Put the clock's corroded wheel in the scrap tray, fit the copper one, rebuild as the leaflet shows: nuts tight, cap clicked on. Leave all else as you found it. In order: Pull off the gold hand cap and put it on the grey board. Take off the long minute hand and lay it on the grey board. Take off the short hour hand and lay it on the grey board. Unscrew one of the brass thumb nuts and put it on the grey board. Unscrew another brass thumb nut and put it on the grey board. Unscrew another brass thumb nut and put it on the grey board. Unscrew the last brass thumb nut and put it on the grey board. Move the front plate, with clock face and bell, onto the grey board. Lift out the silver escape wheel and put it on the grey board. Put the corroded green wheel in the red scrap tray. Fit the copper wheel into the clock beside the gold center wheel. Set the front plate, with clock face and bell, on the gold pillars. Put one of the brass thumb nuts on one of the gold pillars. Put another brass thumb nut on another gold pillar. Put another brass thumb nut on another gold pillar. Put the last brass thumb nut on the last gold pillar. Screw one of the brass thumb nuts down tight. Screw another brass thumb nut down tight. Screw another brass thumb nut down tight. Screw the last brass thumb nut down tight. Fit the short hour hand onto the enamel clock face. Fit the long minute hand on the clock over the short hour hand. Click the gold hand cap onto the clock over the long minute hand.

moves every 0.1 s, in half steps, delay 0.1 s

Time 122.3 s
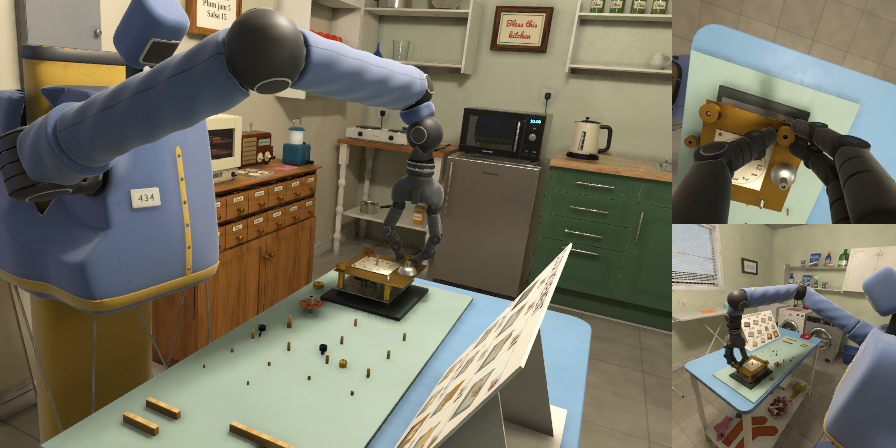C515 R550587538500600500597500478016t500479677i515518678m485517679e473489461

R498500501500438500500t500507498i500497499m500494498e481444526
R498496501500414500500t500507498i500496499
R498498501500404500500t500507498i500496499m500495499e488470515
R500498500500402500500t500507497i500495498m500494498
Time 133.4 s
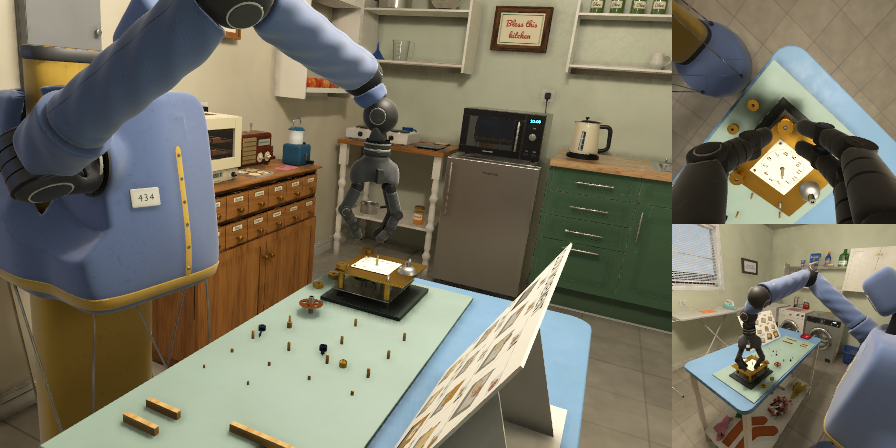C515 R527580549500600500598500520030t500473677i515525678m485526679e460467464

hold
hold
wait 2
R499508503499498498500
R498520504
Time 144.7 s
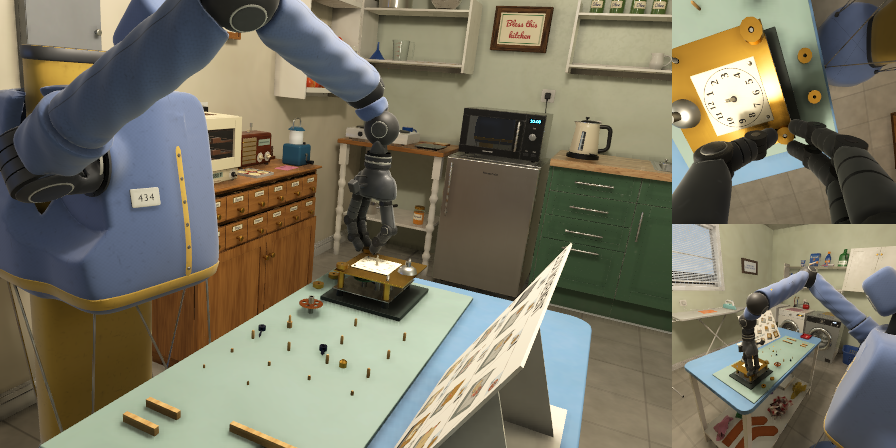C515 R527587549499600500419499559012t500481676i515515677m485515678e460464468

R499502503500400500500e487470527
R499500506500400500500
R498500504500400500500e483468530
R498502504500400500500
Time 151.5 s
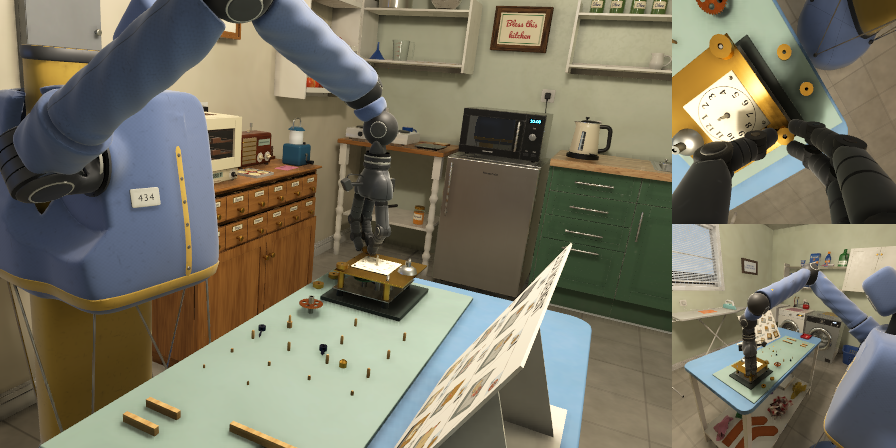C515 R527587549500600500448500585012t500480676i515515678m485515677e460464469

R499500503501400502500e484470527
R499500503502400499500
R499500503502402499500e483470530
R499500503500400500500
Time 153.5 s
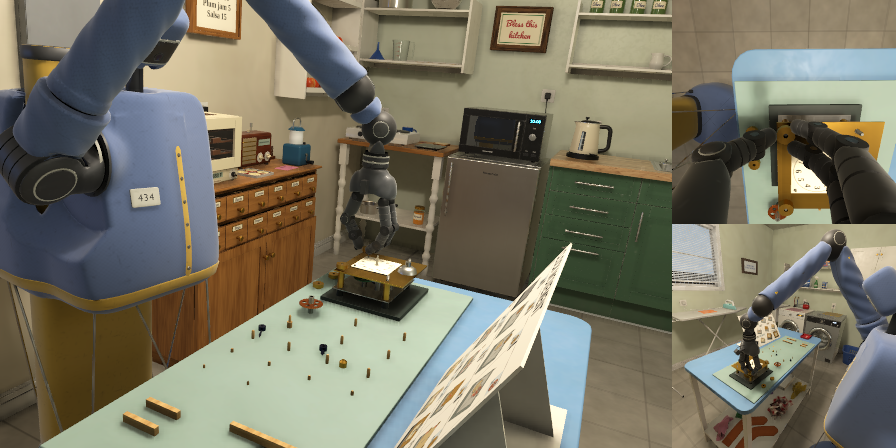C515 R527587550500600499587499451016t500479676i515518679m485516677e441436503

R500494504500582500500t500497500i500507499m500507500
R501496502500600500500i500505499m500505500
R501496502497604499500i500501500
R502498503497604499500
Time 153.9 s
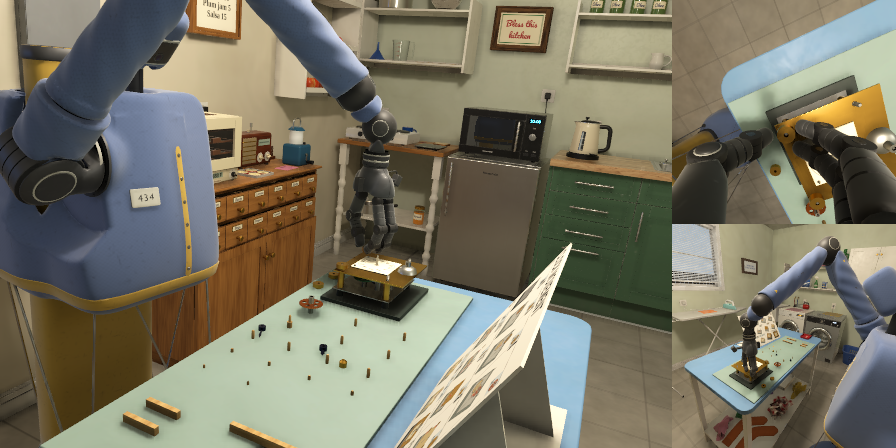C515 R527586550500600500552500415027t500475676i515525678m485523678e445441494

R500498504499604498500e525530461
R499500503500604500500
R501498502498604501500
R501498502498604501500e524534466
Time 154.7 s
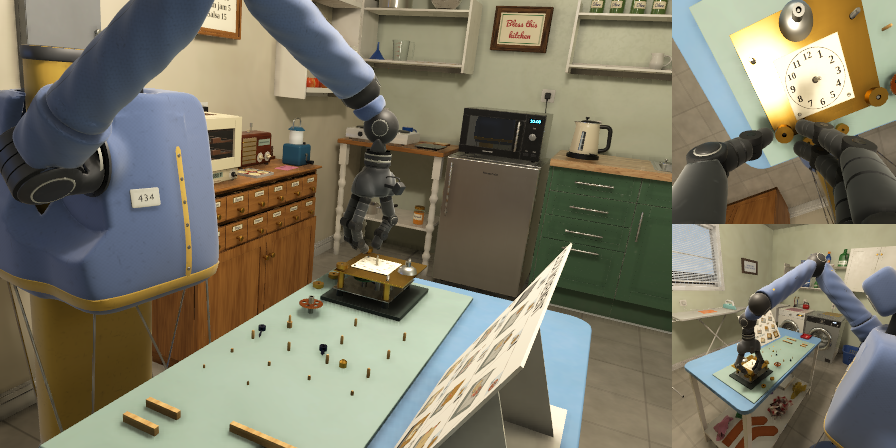C515 R527586550500600500410500456027t500475676i515524678m485524678e456457474

R498500501498600501500
R499498503497598499500
R498498501497592499500e515530479
R497498499498586501500e508514490
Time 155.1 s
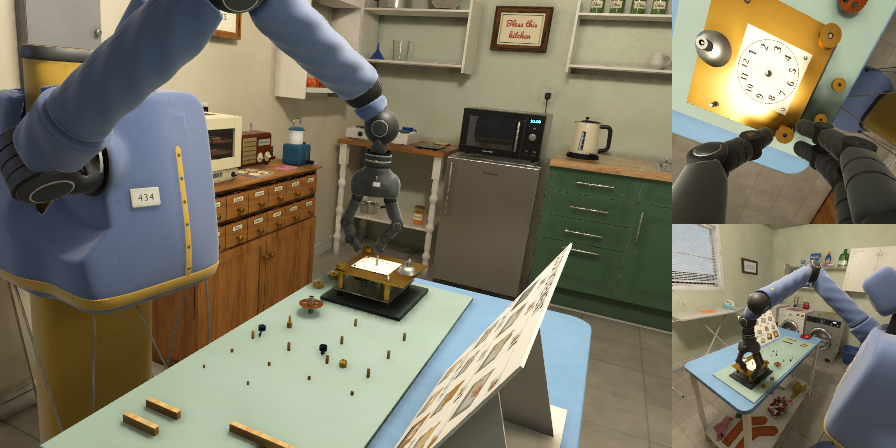C515 R528586549500600501402500521027t500475676i515524678m485524678e459462470

R498498501500586500500
R499498503500592500500e514528482
R498500501498598501500
R497498502498600501500
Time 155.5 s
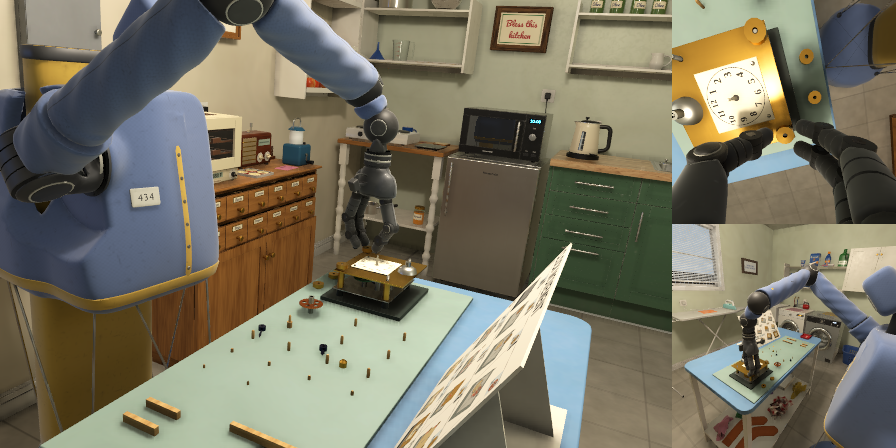C515 R527586549500600501444499583027t500475676i515524678m485524678e462468465

R497498502499598498500e516534480
R498498501499598498500
R498498504500598500500e515532486
R499500503498600501500
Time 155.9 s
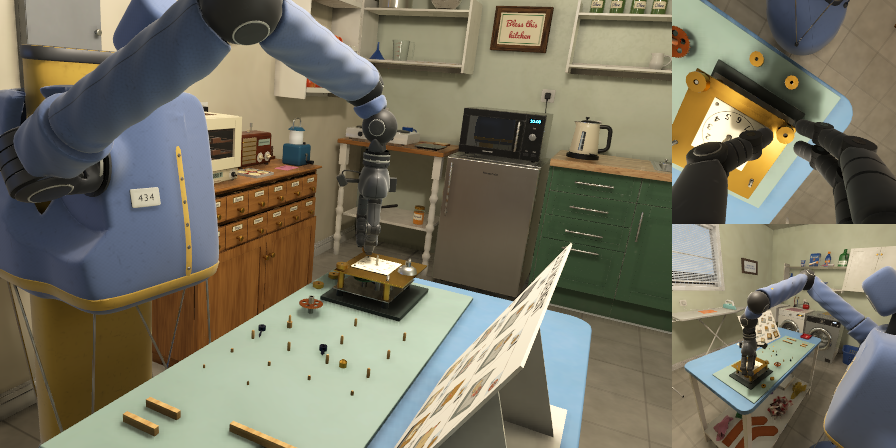C515 R527586549501600501505499600027t500475676i515524678m485524678e464473462

R498500504498600501500
R498500504500600500500e514530489
R499500503500598500500
R498500501499598498500t500504500i500495500m500496500
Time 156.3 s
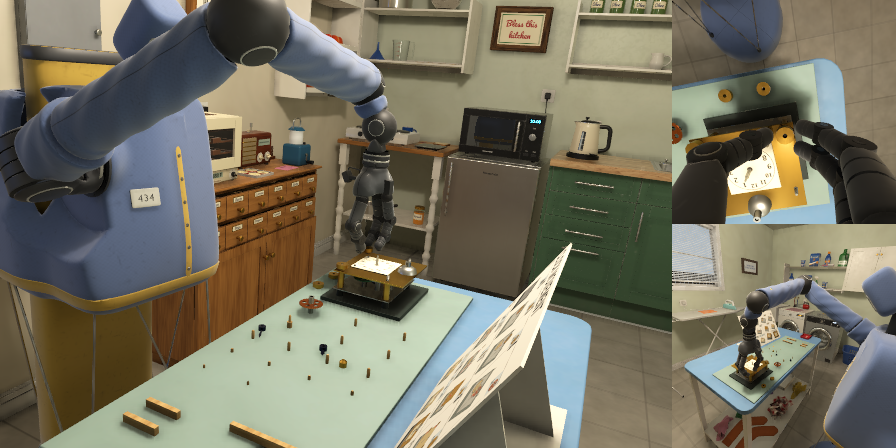C515 R527586549500600501578499562027t500475676i515524678m485524678e468481459

R498502504499596498500
R498504504500584500500i500495500e512524497
R499502503498546501500t500504500i500495500m500496500
R499498503500514500500t500504500i500495500m500496500
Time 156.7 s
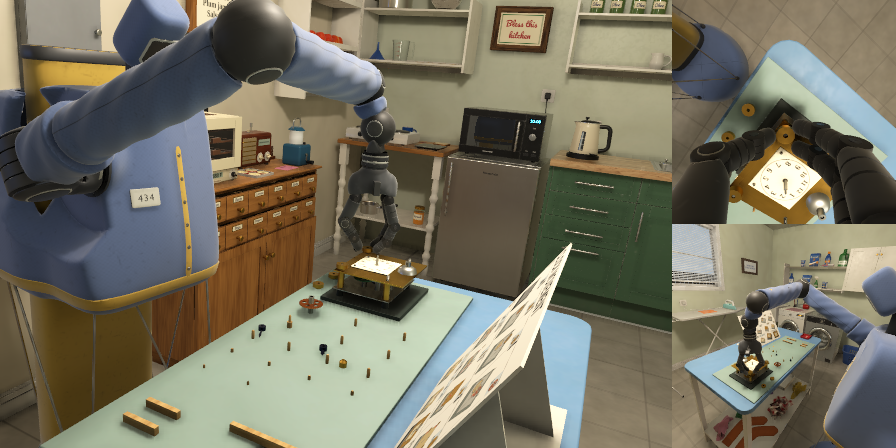C515 R527587549501600500600499502019t500478676i515519678m485520678e470486458

R499498503500502500500i500499500
R499498503t500499500m500496500
Rt500498500i500501500m500496501
R499498503500486500500m500500501
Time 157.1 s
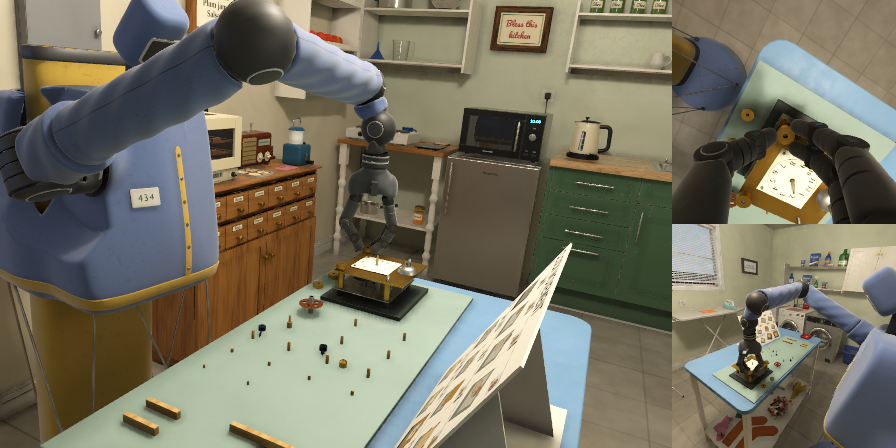C515 R527587549500600500600500500016t500479677i515518678m485517678e470486458

R498500501500452500500t500504499i500497499m500499499
R498500501500420500500t500506498i500496498m500499498
R498498501500406500500t500506498i500495498m500498498e490476506
R501498502500406500500t500506499m500497499
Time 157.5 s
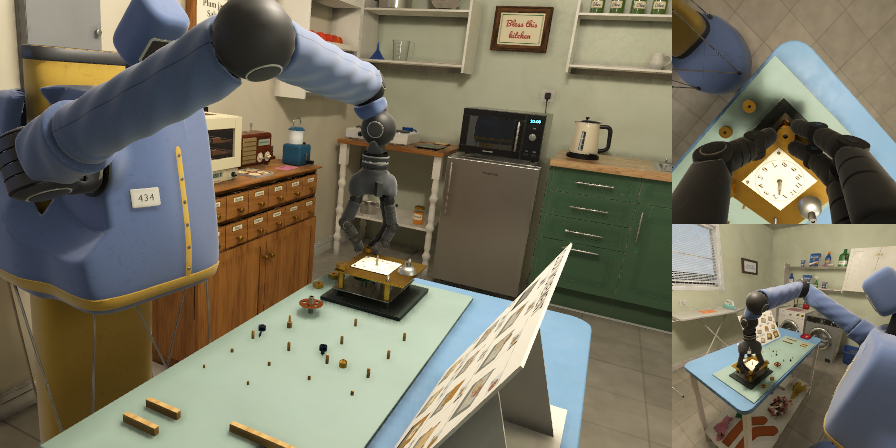C515 R527587549501600500594499533015t500480676i515517678m485516678e469484458

R501498502500404500500t500506499i500495499m500496499e489474509
R501498502500402500500t500507498i500494499m500496499
R499498503500404500500e488474510
R499500503501404502500t500508497i500494498m500495498
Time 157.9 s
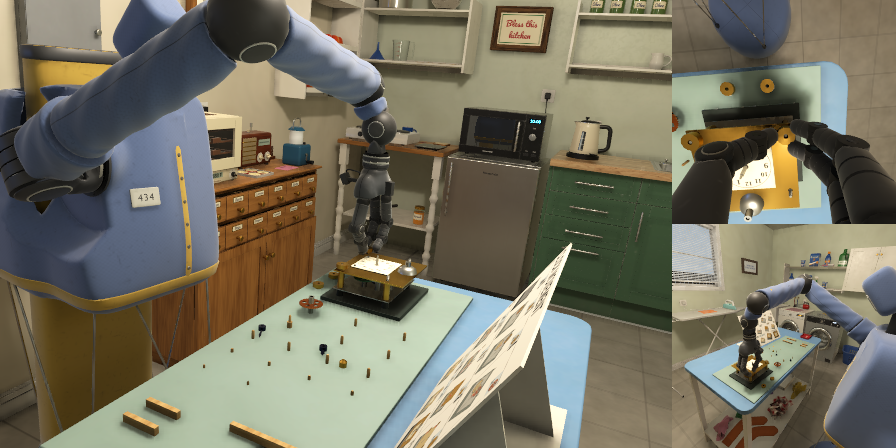C515 R527587549501600500549500587013t500481677i515517678m485516678e466478460

R499498503501402502500e487472513
R499498503500400500500
R499498503500400500500e486470518
R499500503500400500500
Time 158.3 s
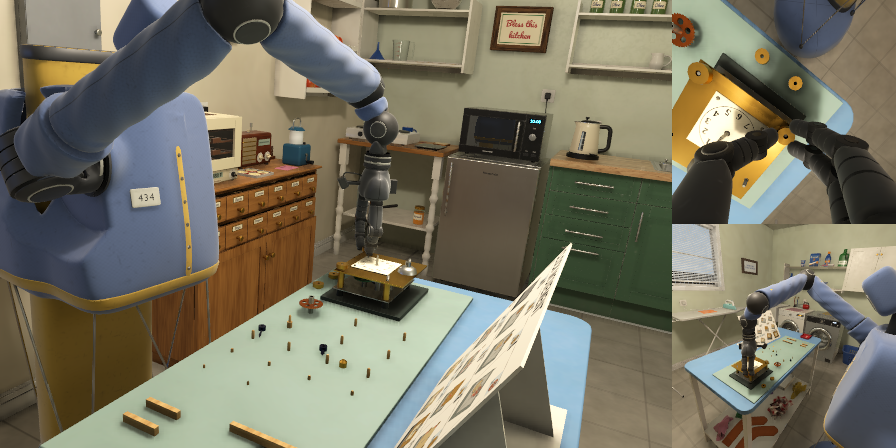C515 R527587549500600500469500595013t500481676i515516678m485516677e462469465

R499500503500400500500e485470521
R498500504501400502500
R498498504501398502500e484468524
R498500504502400499500
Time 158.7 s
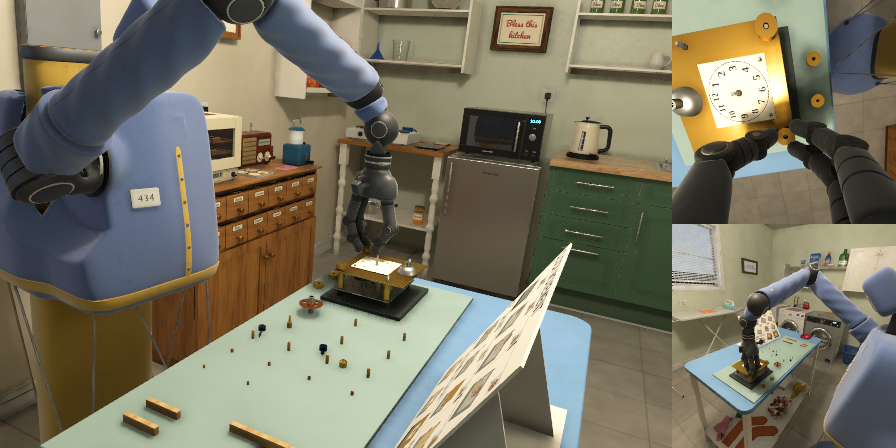C515 R528587549499600500417499556013t500481676i515516678m485515677e460464469

R498500504502400499500e484468527
R497500502500400500500
R497500502500400500500
R497500502501402502500e484470531
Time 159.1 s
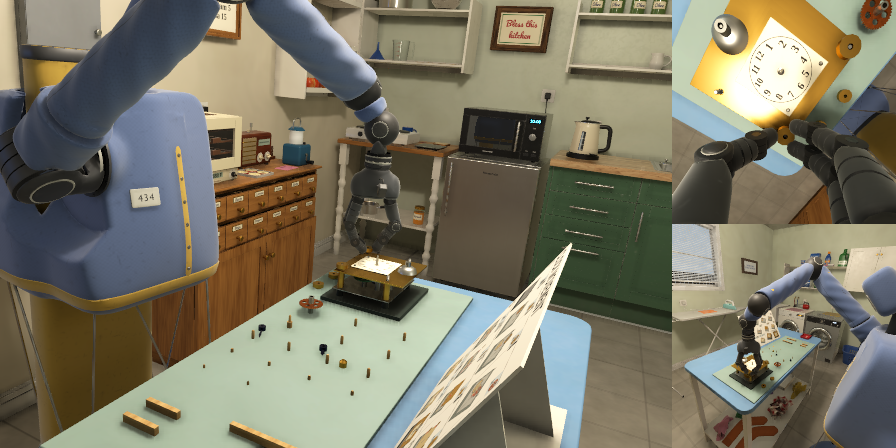C515 R528587550500600500403500475013t500481676i515516678m485515677e455455477

R497500502501398502500
R497500502500396500500
R497500502500394500500e478470537
R497500502500394500500m500497499
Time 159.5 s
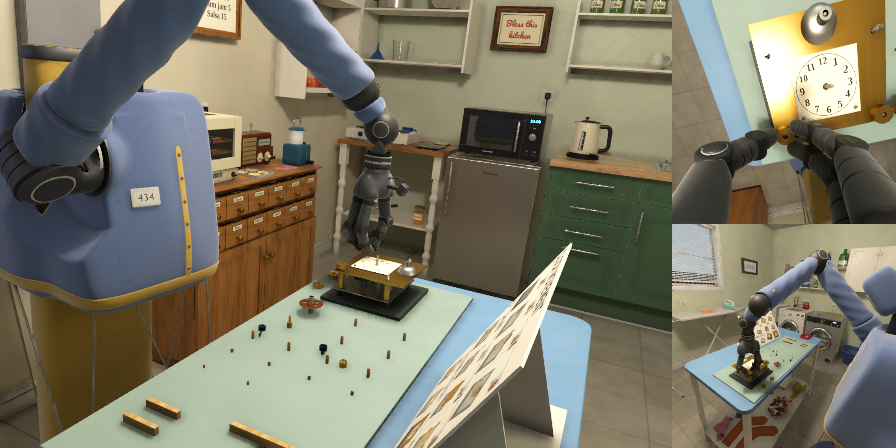C515 R527587550500600499448499415013t500481676i515516678m485515677e451447485

R496500500501396502500e480472539
R496500500503396501500
R496500500502396499500
R496500500500394500500t500507497e479474546
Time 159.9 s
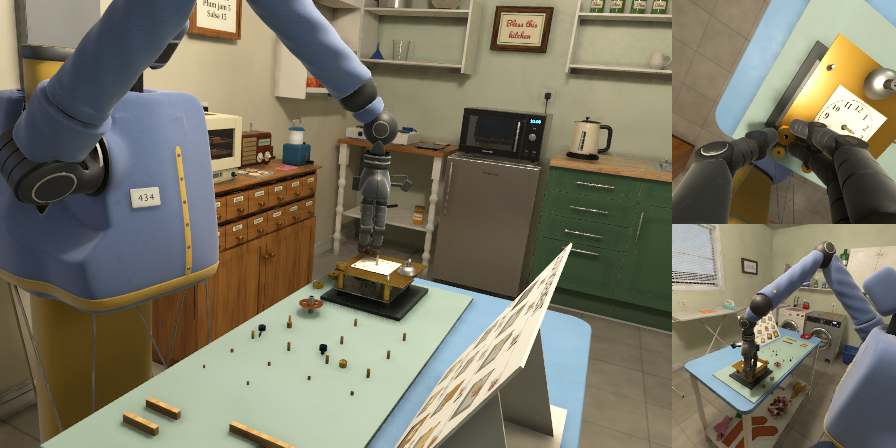C515 R527587550500600500524500403013t500481676i515516678m485516677e446441494

R497500499500396500500t500503499i500497499m500498500
R497500499501398502500t500499500i500501500m500501500
R497500499501428502500t500498500i500502500m500502500
R498498501500474500500t500497500i500503500m500503500e502502499
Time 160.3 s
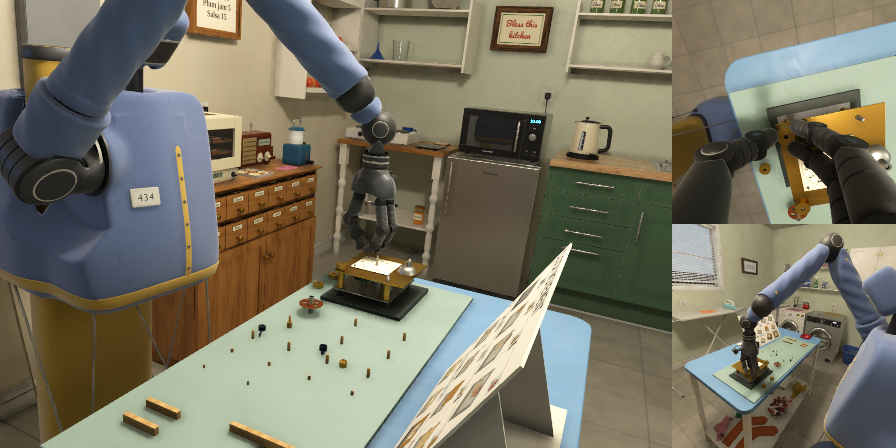C515 R527587550500600499584500446015t500480676i515518678m485516678e442437503

R498496501500524500500t500496500i500503500m500504500e517518459
R499496503500568500500t500495500i500505500m500506500
R501494502499592498500t500497500m500505500
R501496502499600498500
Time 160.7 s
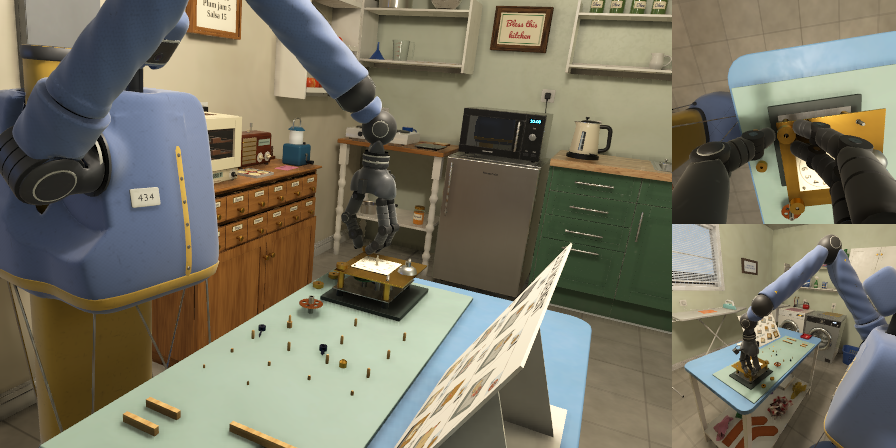C515 R527587550500600500573500432022t500476676i515521678m485520677e444440496

R500496504499602498500
R499498503498604501500
R501498502498604501500
R501500502498604501500e524532466
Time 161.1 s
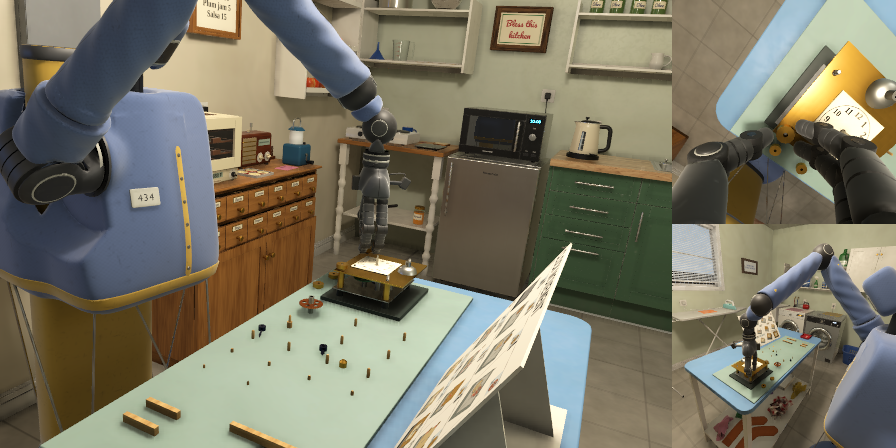C515 R527586550500600500505500400027t500475676i515524678m485524678e449446486

R501500502497602499500
R499498503497604499500
R500498500499604498500
R502498499499602498500e522536467
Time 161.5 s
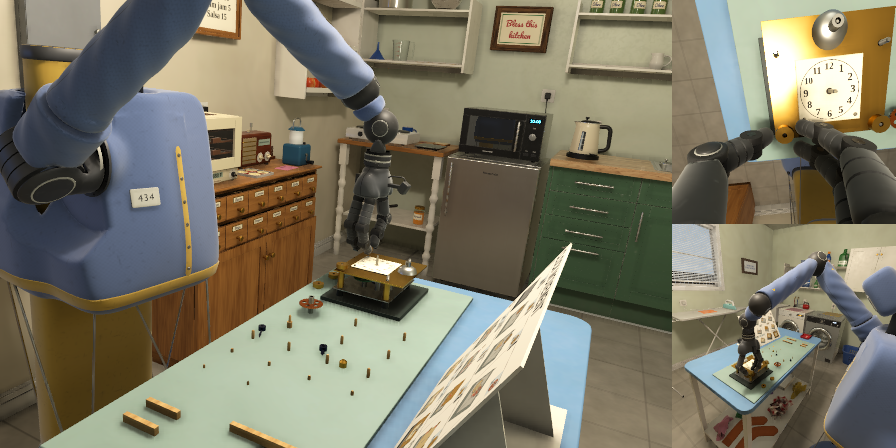C515 R527586550500600500426500432027t500475676i515524678m485524678e455455476

R500498500498602501500
R499498503498602501500
R499500503500600500500e519536474
R498500501500594500500e511522484
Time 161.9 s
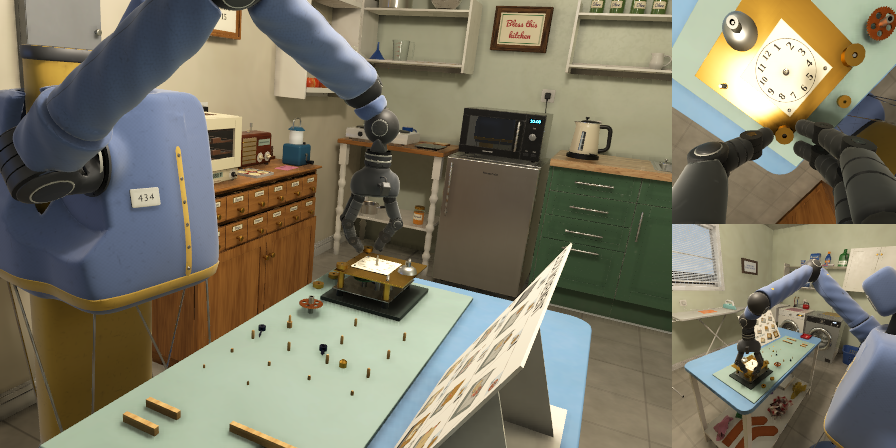C515 R528586549500600501400500503027t500475676i515524678m485524678e459462469

R497498499498590501500e510516489
R498496501497586499500
R498498501497590499500
R498500501500596500500e516534480
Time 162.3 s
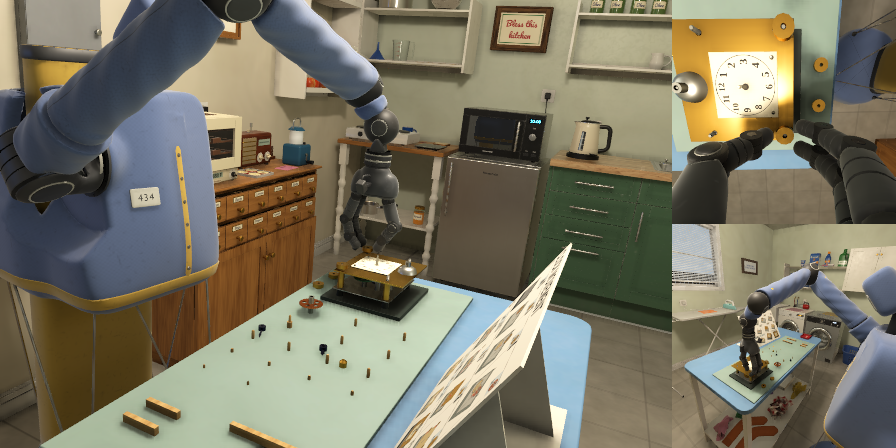C515 R527586549500600500424500565027t500475676i515524678m485524678e461467466

R498500501500598500500
R497498502500598500500
R498498504498600501500e516532485
R498498504498598501500
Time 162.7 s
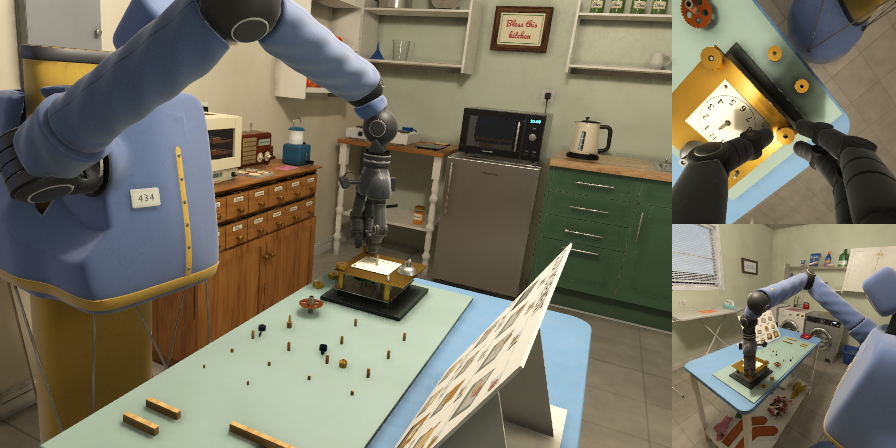C515 R527586549500600501479499598027t500475676i515524678m485524678e463472462

R499498503497598499500
R498500501499600498500e515532486
R498500501500598500500
R498500504500596500500
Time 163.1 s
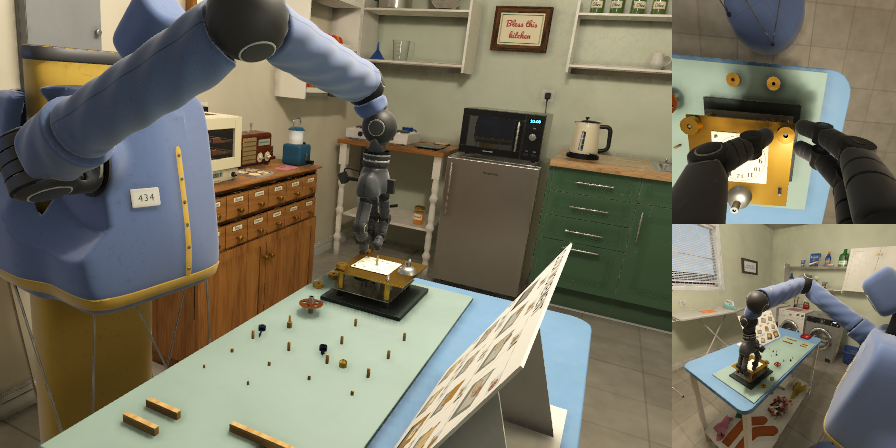C515 R527586549501600500551499586027t500475676i515524678m485524678e466479459

R498500504500594500500t500503500i500496500m500498500e513528494
R499502506500590500500t500504500i500495500m500496500
R499502506498588501500t500504500i500495500e512522497
R499502503498570501500t500504500i500495499m500496500e504504502
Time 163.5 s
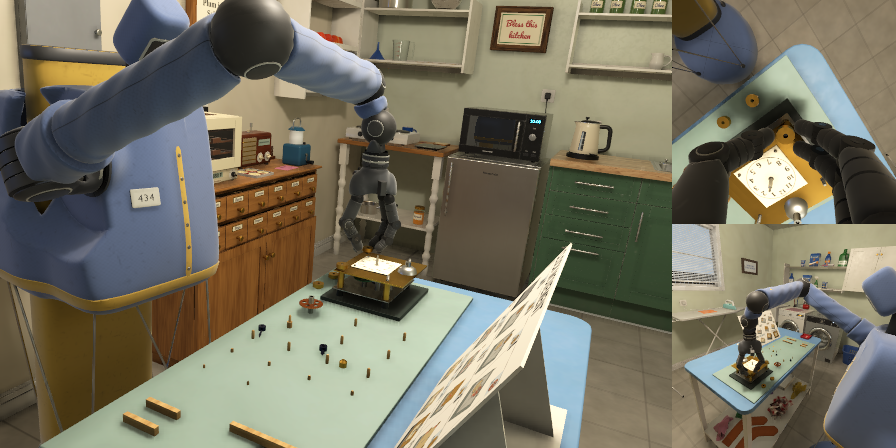C515 R527587549501600501595499532023t500477676i515521678m485522678e469485457

R499500503499536498500t500504500i500495500m500496500
Rt500499500i500495500m500496500
Rt500499500i500501500m500496500
Rm500496501
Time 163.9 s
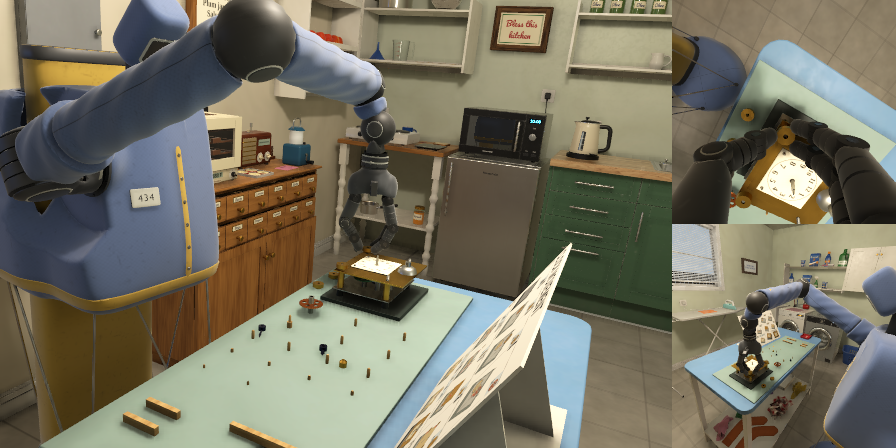C515 R526587549501600500600499500016t500480677i515517679m485518678e469485458

R498500501500482500500i500501499m500496500
R498498501500444500500t500502499i500497499m500500499e493484504
R498498501500416500500t500505498i500494499m500498498
R499498503500404500500t500508497i500492498m500496498
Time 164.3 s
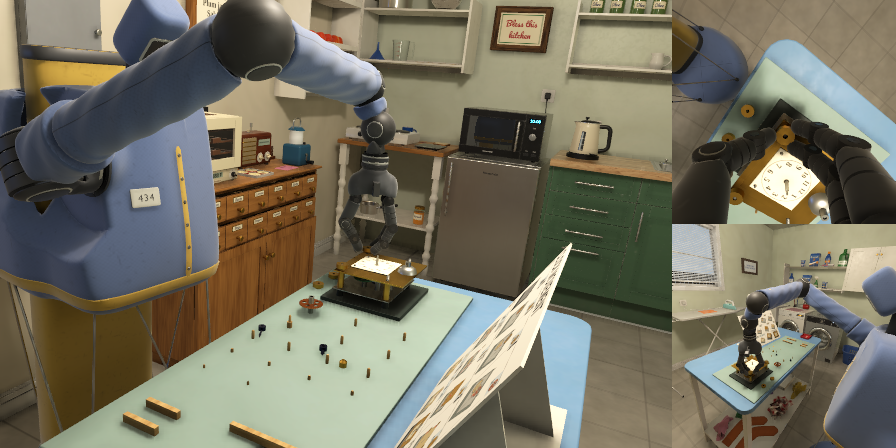C515 R527587549501600500596499527016t500479676i515518678m485515678e468482458

R499498503501404502500e488476507
R499498503501406502500
R498498501500404500500
R498498501500402500500e488472515
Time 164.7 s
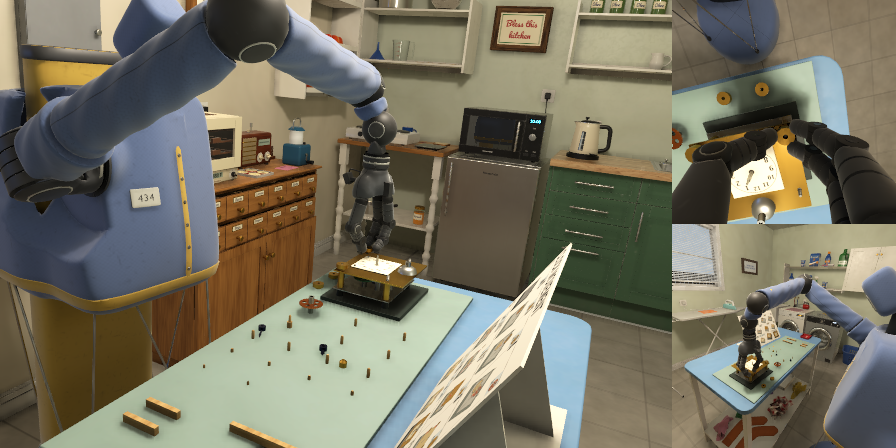C515 R527587549500600501555499584013t500480676i515516678m485515677e465476460

R499498503500402500500
R499498503500402500500e487470517
R499498503500400500500
R498500501500400500500e487470520
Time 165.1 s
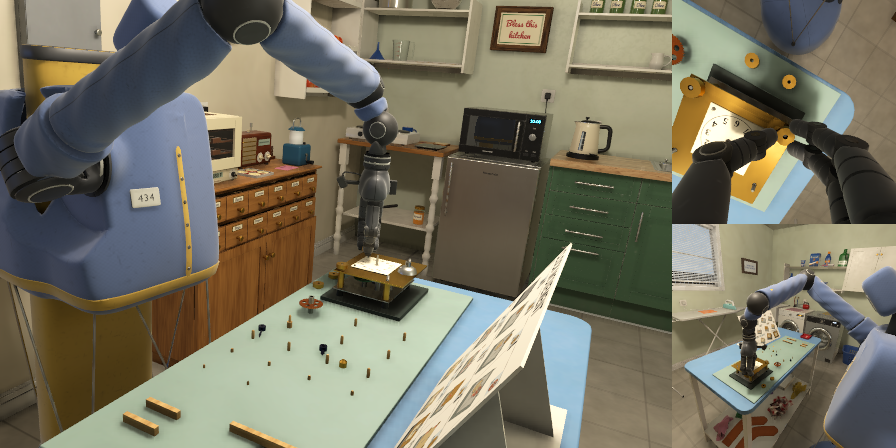C515 R527587549500600501493499600013t500480676i515516678m485515677e463471464

R499498503500398500500
R498498504500400500500e484468524
R497500502501402502500
R498498501501400502500e484468524
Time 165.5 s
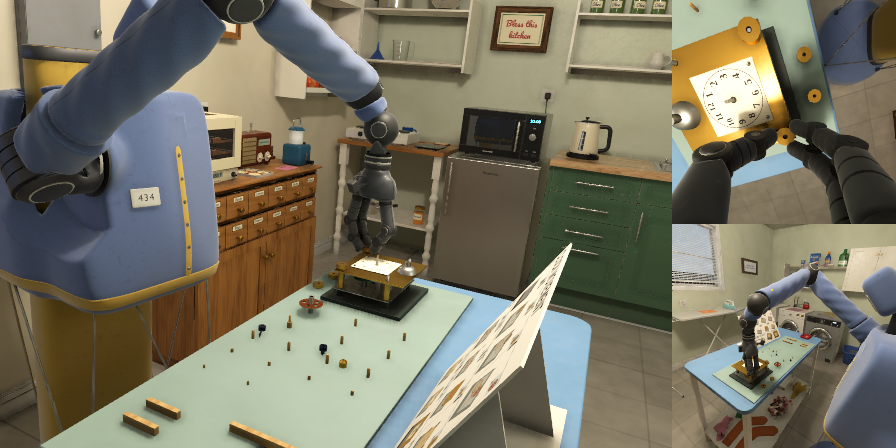C515 R527587549500600500421500561013t500480676i515516678m485515677e459462470

R498500501500400500500
R497500502502400499500e483468530
R497500502502400499500
R497498502500398500500
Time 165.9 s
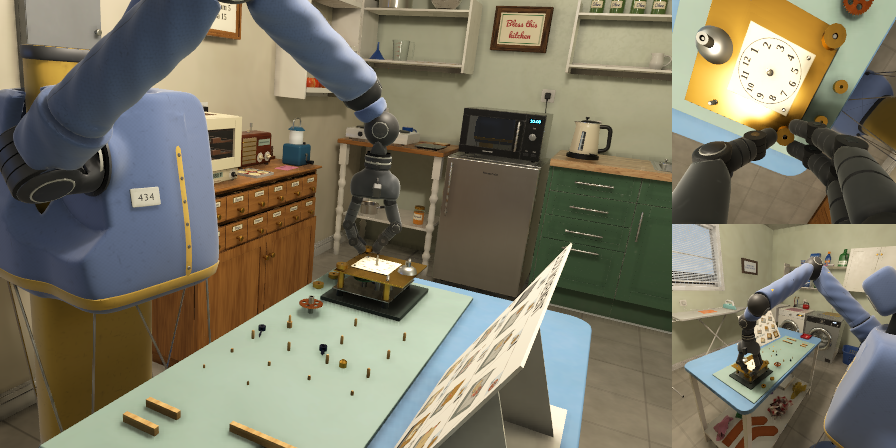C515 R528587549499600500400499499013t500480676i515516678m485515677e456456475

R498498504500396500500e481470538
R498500504500394500500
R497500502503394501500e480470539
R497500502503396501500
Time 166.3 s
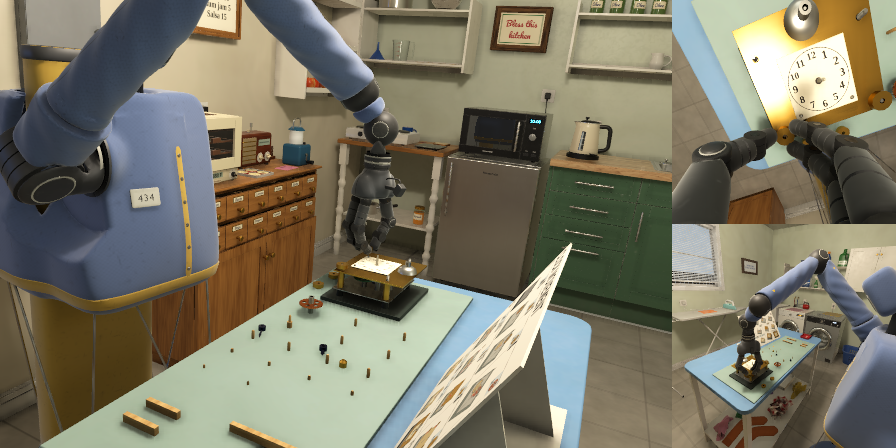C515 R527587550500600499437499422013t500480676i515516678m485515677e450447486

R497500502502396499500
R497500502500394500500
R497500502500394500500e482474547
R497500502501396502500
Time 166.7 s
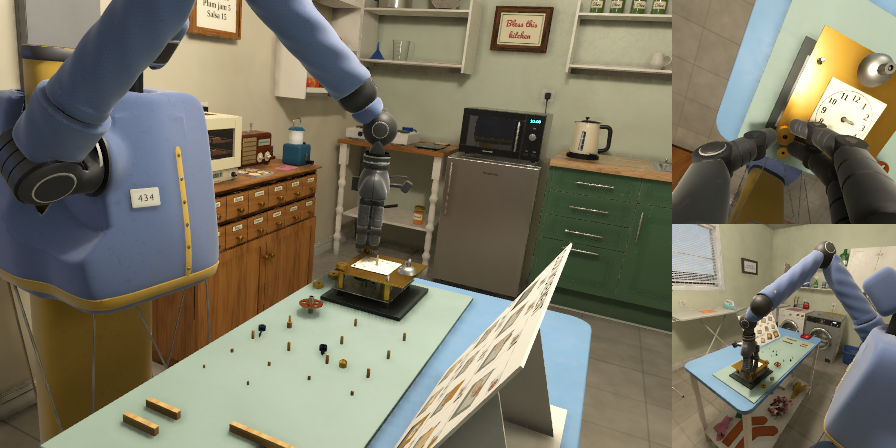C515 R527587550500600499501499400013t500480676i515516678m485515677e447442492

R497500499503398501500
R497500499502404499500e481482541
R497500499502410499500
R498500501500432500500e496496517
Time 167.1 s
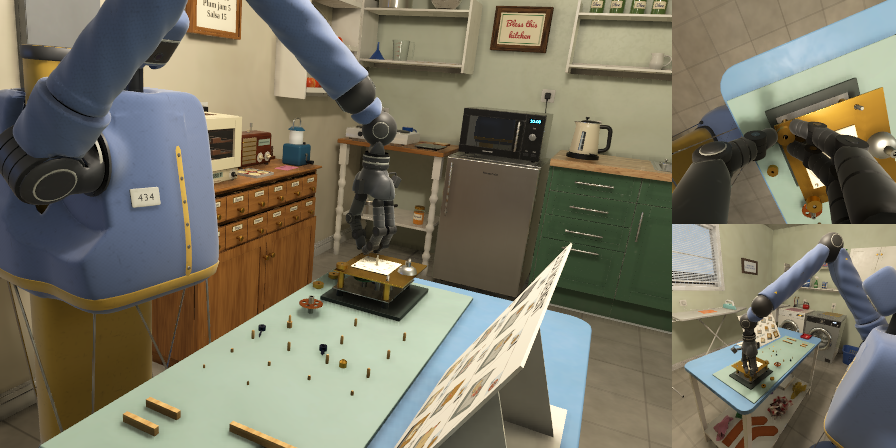C515 R527587550500600500570499428013t500480676i515516678m485515677e442437502

R498500501500466500500
hold
hold
hold
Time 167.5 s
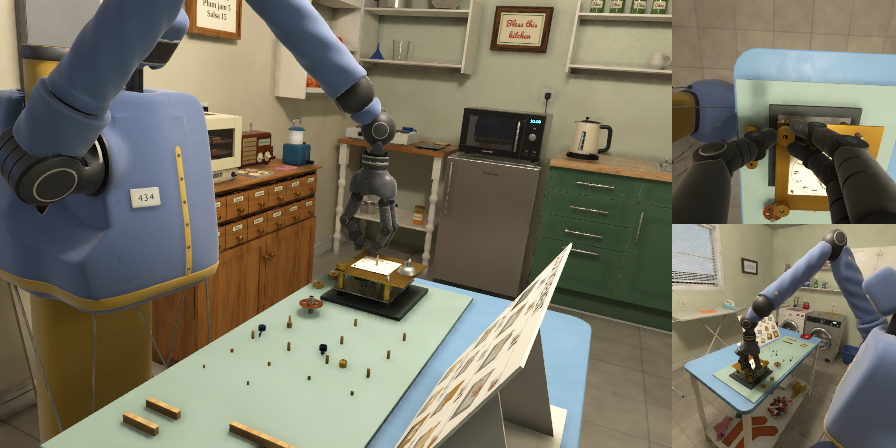C515 R527587549501600500589499454013t500480676i515516678m485515677e441436505

Re509508487
R499498503i500493498e512510478
R498492501e508510476
R498486501e505506478
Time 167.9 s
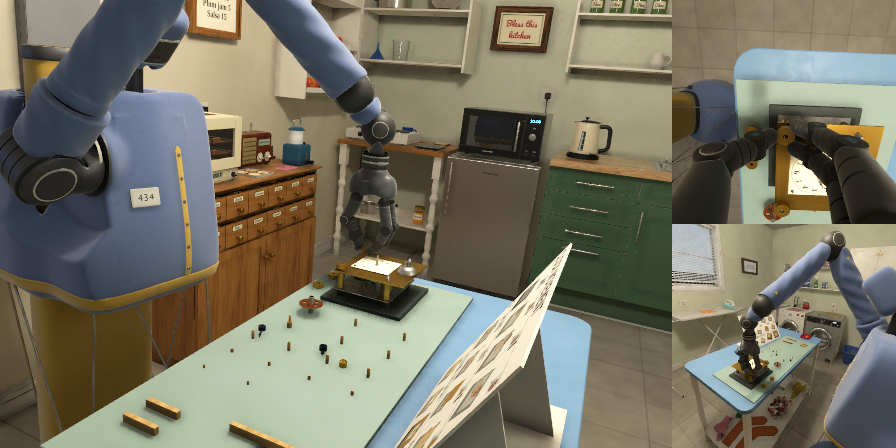C515 R527587550501600500589499454013t500480676i515516678m485515677e441437503

R499478503t500503499i500495498m500498499e499500487
R498474504500504500500
R491478515500522500500
R485484528498544501500
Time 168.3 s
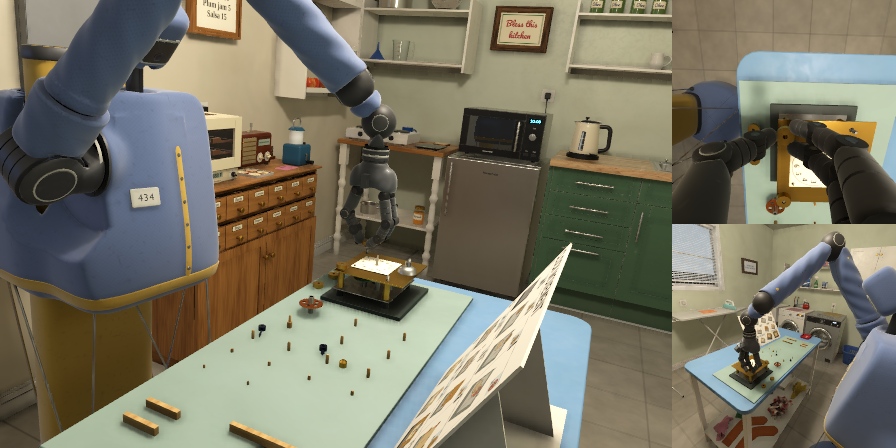C515 R526582551501600500585499447014t500480676i515516678m485515677e440436499

R483496537498568501500
R482508542500586500500t500506499i500494498
R481518541500592500500t500507498m500497499
R481522538498592501500e539534483
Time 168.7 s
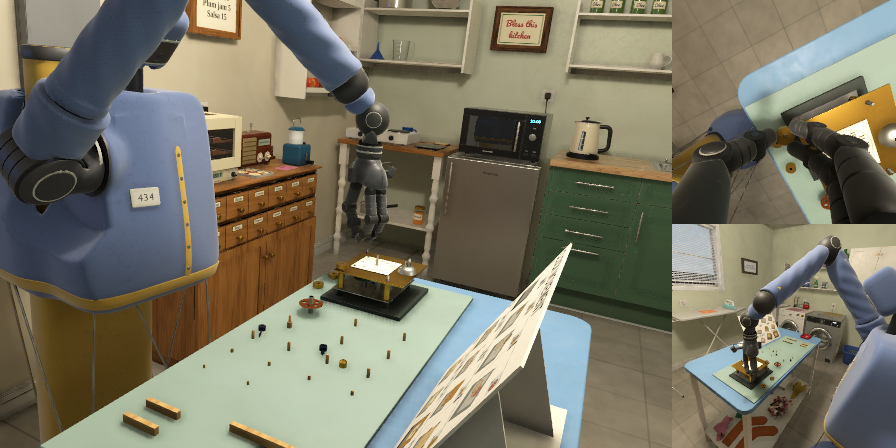C515 R522583558500600500549500413013t500480676i515516678m485515677e443439496

R481524538497592499500e538536485
R483528537499592498500i500493497e542542483
R484534531500586500500e543546482
R489540524500568500500
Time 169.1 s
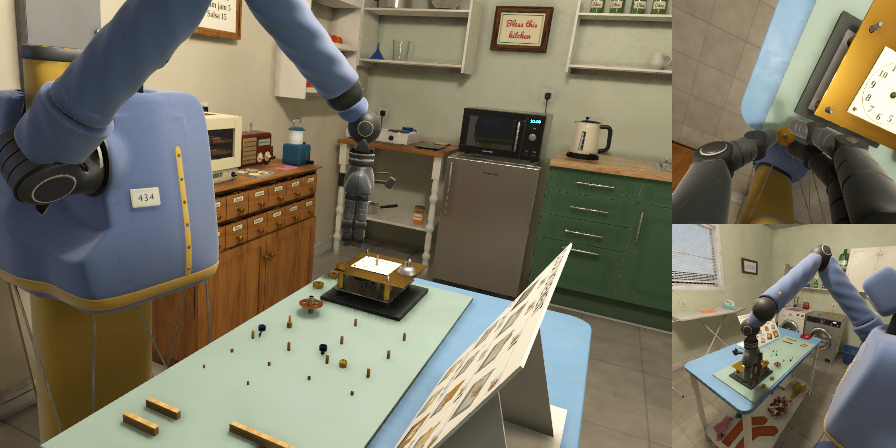C515 R519590565500600500482500402013t500480676i515515678m485515677e452447492

R492546517500548500500
R495548508
R497544502
R498534501499500498500t500505498i500495498m500498500
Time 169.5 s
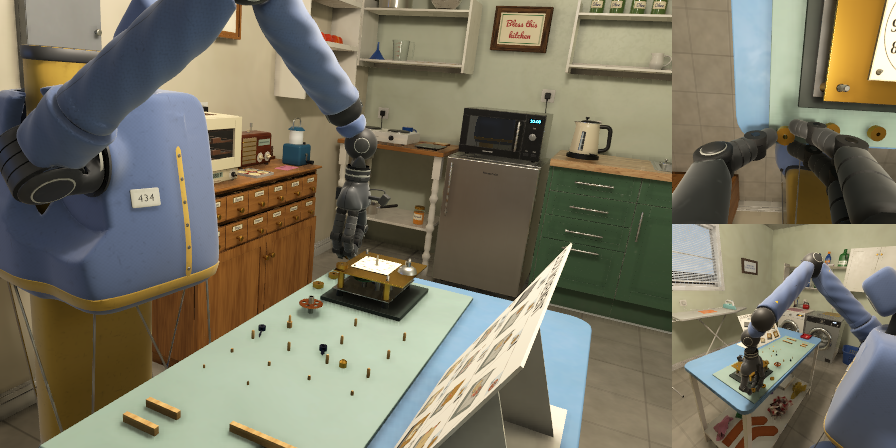C515 R518601568499600500455500411013t500480676i515515677m485515677e461457490

R498524501t500504499i500496499m500499500
R498516501
R498510501
Ri500495498
